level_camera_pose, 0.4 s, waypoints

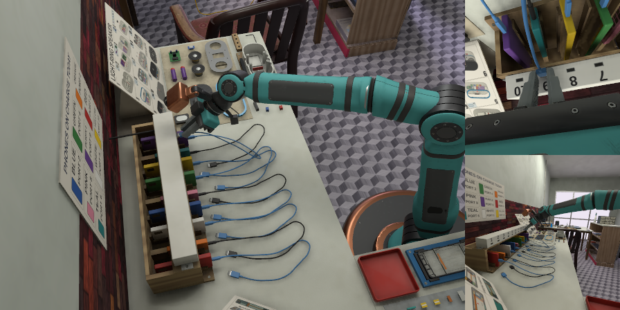R -170 968 805, -70 69 -15, 22 1 -98, 15. Camera 1964, -2 81 59, 100 3 0
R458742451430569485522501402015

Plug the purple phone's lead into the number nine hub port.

R454742451430569485522501402000
